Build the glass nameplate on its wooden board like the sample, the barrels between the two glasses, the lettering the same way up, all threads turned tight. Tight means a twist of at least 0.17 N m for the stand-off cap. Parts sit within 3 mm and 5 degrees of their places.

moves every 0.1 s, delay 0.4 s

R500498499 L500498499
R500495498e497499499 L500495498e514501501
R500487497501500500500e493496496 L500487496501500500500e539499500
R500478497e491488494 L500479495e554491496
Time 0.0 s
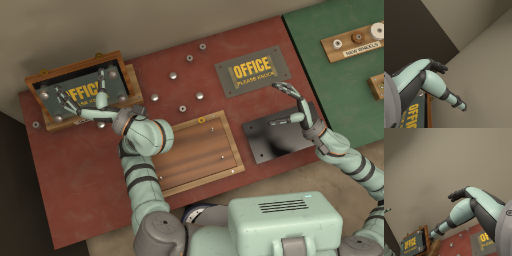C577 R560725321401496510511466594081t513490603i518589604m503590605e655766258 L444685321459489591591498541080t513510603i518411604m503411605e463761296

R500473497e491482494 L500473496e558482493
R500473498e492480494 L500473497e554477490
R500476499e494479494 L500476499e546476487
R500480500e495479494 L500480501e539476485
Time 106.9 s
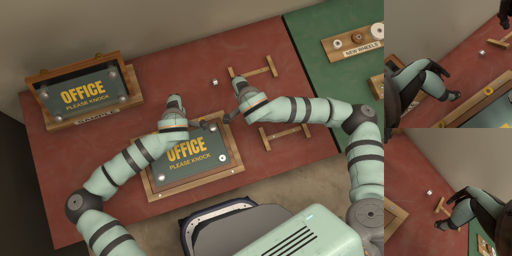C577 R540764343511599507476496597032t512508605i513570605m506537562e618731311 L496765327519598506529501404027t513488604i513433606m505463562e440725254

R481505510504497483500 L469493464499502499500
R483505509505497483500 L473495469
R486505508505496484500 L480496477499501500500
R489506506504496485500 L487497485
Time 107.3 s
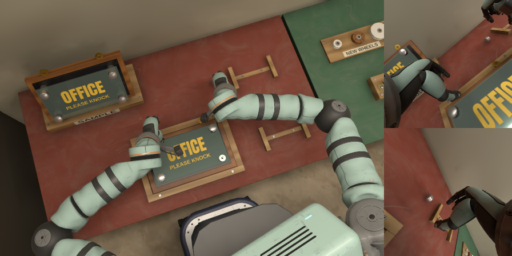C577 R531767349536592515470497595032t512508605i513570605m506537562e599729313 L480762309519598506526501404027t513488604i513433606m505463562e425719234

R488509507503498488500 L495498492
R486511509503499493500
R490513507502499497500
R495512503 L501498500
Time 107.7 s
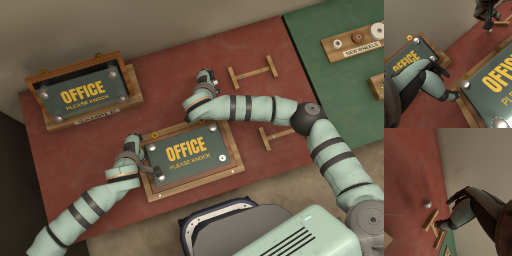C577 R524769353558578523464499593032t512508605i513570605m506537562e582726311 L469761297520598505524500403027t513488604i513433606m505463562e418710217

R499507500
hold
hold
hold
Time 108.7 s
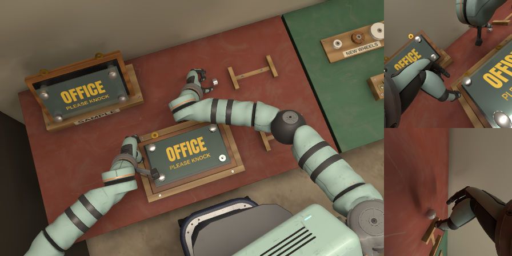C577 R518776357565571527463500593032t512508605i513570605m506537562e569726306 L468761296520598505524500403027t513488604i513433606m505463562e418709214

hold
R511508502500499500500t500503500i500497500e507500503
R520516504t500505500i500495500
R518515503499500500500t500506500
R511511502i500495500
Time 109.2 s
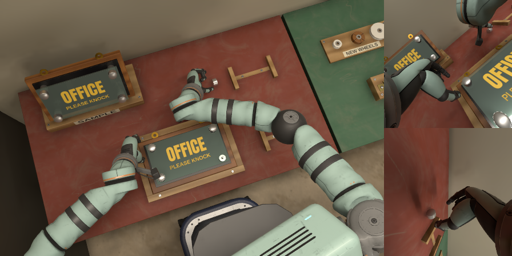C577 R519776357565571527463500593032t512508605i513570605m506537562e570726306 L468761297520598505524500403027t513488604i513433606m505463562e418709214

R505507500500500500500
R502504499t500506499i500493499m500500498
R501502499t500501500i500498500m499500500
Ri500501500m500500501
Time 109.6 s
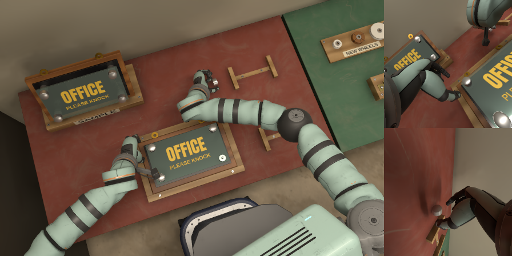C577 R524781358565571527462500592027t512512605i513566605m506537562e574728307 L469761297520598505524500403027t513488604i513433606m505463562e418709214

Rm500500501
hold
Rt500503500i500497500
R501500499t500505500i500495500
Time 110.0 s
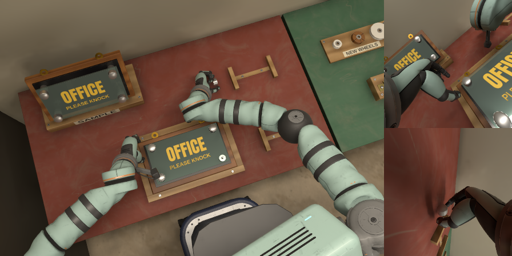C577 R525784359566571527462500592019t513517604i513560605m505537561e574729307 L468761296520598505524500403027t513488604i513433606m505463562e418709214

R501501499t500505500
Rt500505500i500495500
R502499499t500504500i500495500
Rt500504500i500495500
Rt500504500i500495500
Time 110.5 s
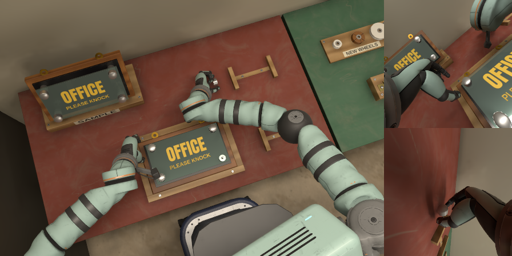C577 R525785359565571527462500592018t512518605i513560605m505537562e574729307 L468761297520598505524500403027t513488604i513433606m505463562e418709214

Rt500502499i500497499
Rt501506498i501494498m500500498
R501497499t501507498i501493498m500500497
R501492499499500501500t501508498
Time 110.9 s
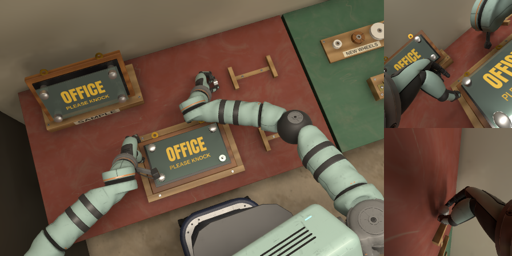C577 R525785359565571527462500592011t513522605i513556606m505537562e574729306 L468761297520598505524500403027t513488604i513433606m505463562e418709214

R502484499499499503500m500500497
R502473499498499505500 L502498499
R502464498496499506500i501493498m500500497
R503460491495499508500e519485513
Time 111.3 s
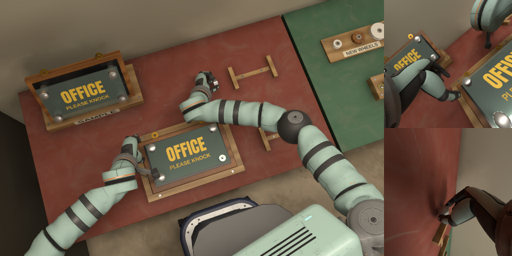C577 R525785359565571527462500592010t513523604i513555605m505537561e574729307 L468761297520598505524500403027t513488604i513433606m505463562e418709214

R504462483494499510500e522487511
R504475482493498512500m500500498e523494508
R504487484492498514500
R505494482491498515500
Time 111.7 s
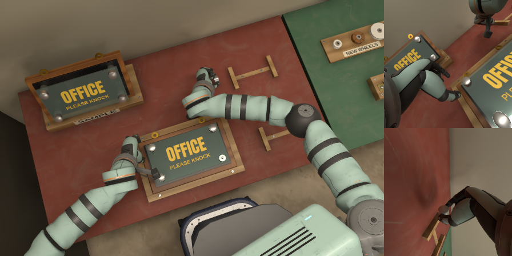C577 R525775358560576525460501592010t513523604i513555605m505537558e580725311 L469761296520598505524500403027t513488604i513433606m505463562e418709214

R505497478490498515500
R505498474490498515500
R505498473491498515500
R505499473491498515500
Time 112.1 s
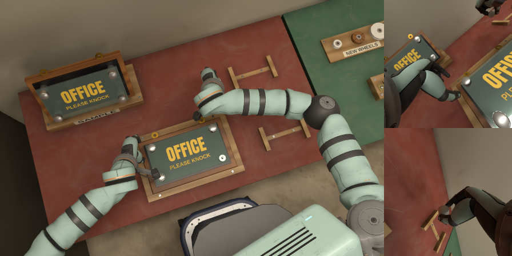C577 R526764351544588518457503590010t513523604i513555605m506537555e591722315 L469761296520598505524500403027t513488604i513433606m505463562e418709214

R505499473491498515500
R505499472491498515500
R505499472490498515500
R505499473490497515500
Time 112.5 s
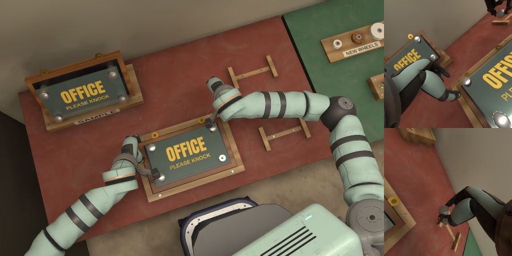C577 R527763340522597506453505588010t513523604i513555605m506537555e603726315 L469761296520598505524500403027t513488604i513433606m505463562e418709214

R505500473491497515500
R505500473491498515500
R505500473491498515500
R505500473491497515500
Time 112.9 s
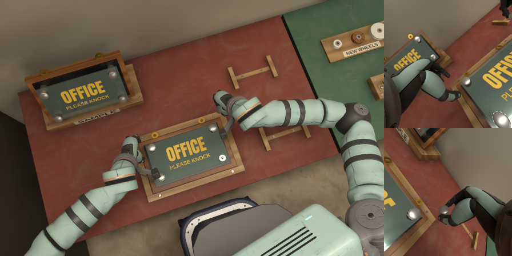C577 R528763328499600493448506585010t513523604i513555605m506537555e615731312 L469761296520598505524500403027t513488604i513433606m505463562e418709214

R505500473491497515500
R504500474491498516500
R504500477491498515500
R504501481491497515500
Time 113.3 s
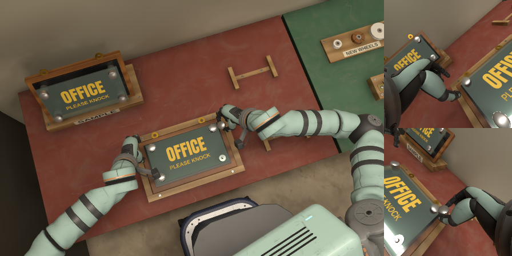C577 R529764315477595479444505583010t513523604i513555605m506537555e626738305 L469761296520598505524500403027t513488604i513433606m505463562e418709214

R503502485491497515500
R503506483494499511500
R503509480497499506500
R501512485498499503500
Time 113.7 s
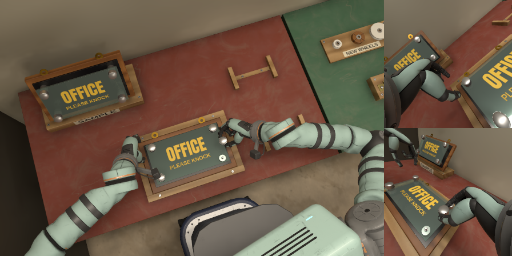C577 R531764304457583465440503580010t513523604i513555605m506537555e636745296 L469761296520598505524500403027t513488604i513433606m505463562e418709214

R500512492
R501507497
hold
hold
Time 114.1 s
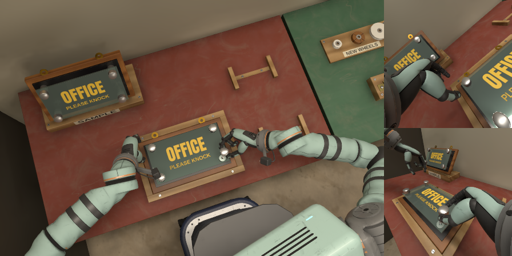C577 R532766296445572456437500578010t513523604i513555605m506537555e642751286 L469761297520598505524500403027t513488604i513433606m505463562e418709214

hold
R500500499501500500500
R501501499
R501501499502500500500
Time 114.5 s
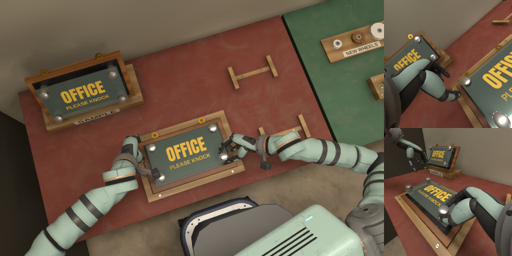C577 R532770294445571455437500578010t513523604i513555605m506537555e643753283 L469761297520598505524500403027t513488604i513433606m505463562e418709215

R501502499
R501502499502500500500
R501502499
R500503499
R500503500
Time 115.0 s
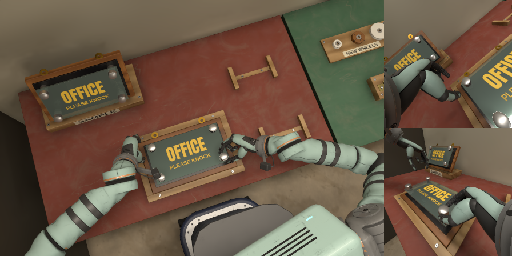C577 R532771294445571457437499578010t513523604i513555605m506537555e643753282 L469761296520598505524500403027t513488604i513433606m505463562e418709215

R501503500
R501503499500501500500
R501501498500507500500
R502500497500514500500t500506499m500501499
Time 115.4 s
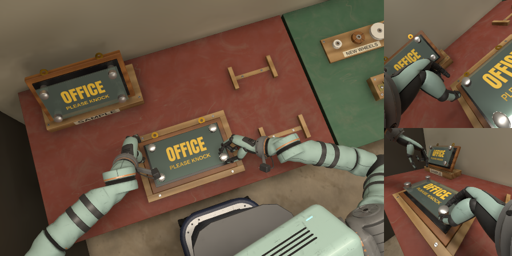C577 R532773294445572458437497578010t513523604i513555605m506537555e643754281 L469761296520598505524500403027t513488604i513433606m505463562e418709215

R502500497500518500500
R502500497500518500500
R501500497500514500500
R501499498500510500500
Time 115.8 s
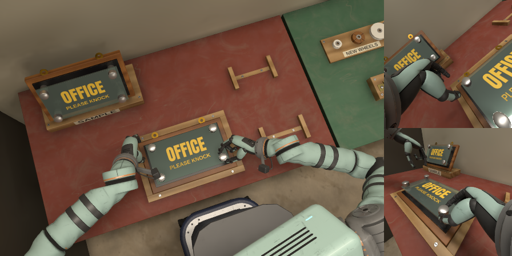C577 R531774294443572460441497580009t513524604i513555605m506537555e642756278 L469761297520598505524500403027t513488604i513433606m505463562e418709214

R501499499500506500500
R501500499500504500500
hold
hold
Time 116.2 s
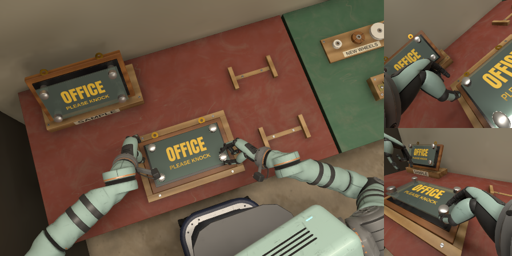C577 R532774294435572475462497592010t513524604i513556605m506538554e638766265 L469761296520598505524500403027t513488604i513433606m505463562e418709215

R501499499t500504499i500494499
Rt500501500i500498500
Rt500499500i500501500
Rt500499500
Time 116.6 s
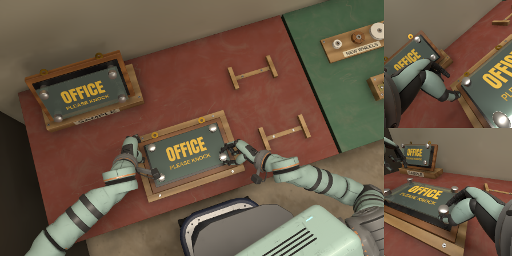C577 R532774294433572479468497595010t513524604i513555605m506538554e636768261 L469761296520598505524500403027t513488604i513433606m505463562e418709215

Rt500498500i500502500
R501497500t500497500i500502500
R502492501t500494500i500506500m500500501
R502486504t500491500i500509500m500499504
R504480512m500500505
R507477518t500495500m500500505
R507480517m500500505
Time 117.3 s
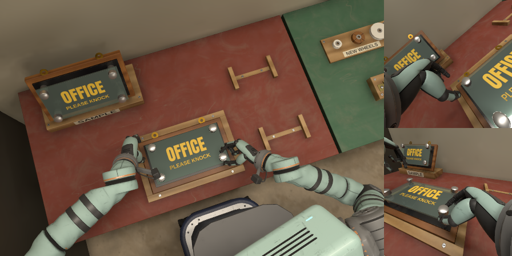C577 R532774294434572479468498595015t513521604i513558606m506538554e636768261 L469761296520598505524500403027t513488604i513433606m505463562e418709215

R506486512
R503492506t500499500
R501496501501500500500
hold
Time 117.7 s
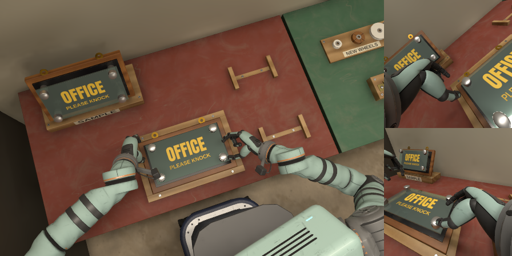C577 R534766300434572479468498595026t513513604i513566606m506537559e637765268 L469761297520598505524500403027t513488604i513433606m505463562e418709215

hold
hold
hold
Li500499500m500500501
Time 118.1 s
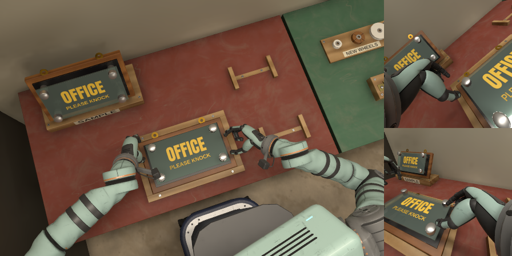C577 R535763303434572480468497595027t512512604i513567606m505537562e637763272 L469761296520598505524500403027t513488604i513433606m505463562e418709215

Lt499505501i501493501m499500510
Lt499513501i503486501m498492527
Lt500519500i504481499m498468539
Lt500517498i504485497m499450531
Li503492498m500455515
Lm501477502
Lm500490499
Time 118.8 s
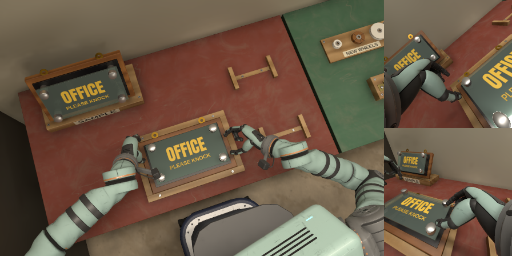C577 R535763303434572480468497595027t512512604i513567606m505537562e637763272 L469761296520598505524500403036t512493605i514425607m505463574e418709215

Lm500496500
hold
hold
Rt500499500i500501500m500500501
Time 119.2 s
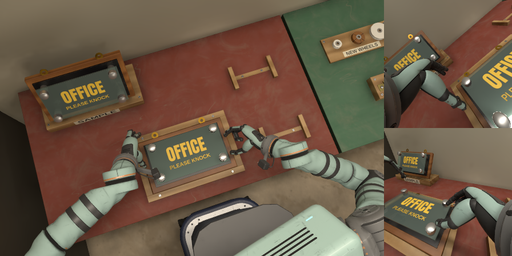C577 R535763303434572480468497595027t512512604i513567606m505537562e637763272 L469761296520598505524500403080t512510603i518412605m504414605e418709215

Rt500494501i501507501m499500510
Rt500487501i502515501m498508527
Rt500481499i504518499m498532539
Rt500483498i504515498m499550532
Rm500538517
Rm501523502
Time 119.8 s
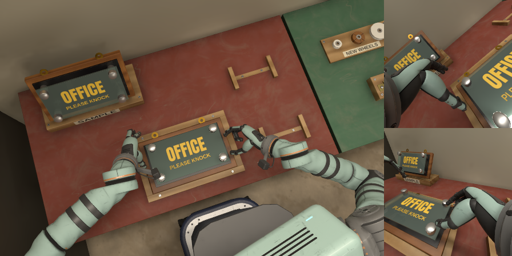C577 R535763303434572480468497595029t512511605i513569606m505536565e637763272 L469761296520598505524500403080t512510603i518411604m504410605e418709215

Rm500511499
hold
R501499499501498499500t500505501i500490501m500494500 Lt500490501i500505501m500506500
R500499498502496498500t500511501i500485501m500488500 L502499500t500484501i500511501m500512500
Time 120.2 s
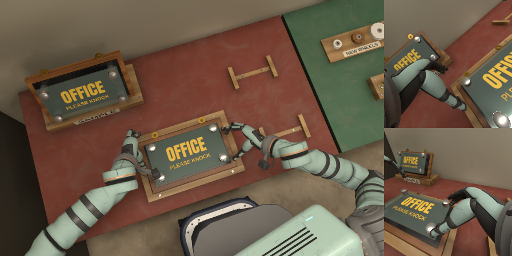C577 R535763303434572480468497595080t512491604i517587605m503579606e637763272 L469761296520598505524500403080t512510603i518411604m504410605e418709215

R499498498504493496500t500514501i500485501m500488500 L503499501500500501500t500485501i500513501m500512500
R499498497506490494500t500513500i500487500m500489500 L503499501500499502500t500488500i500511500m500512500
R498498496507488493500t500511500i500489500m500488500 L504499501499499503500t500489500i500511500m500512500
R498497495507487493500t500511500i500495500m500489500 L505499500499499503500t500494500i500511500m500512500
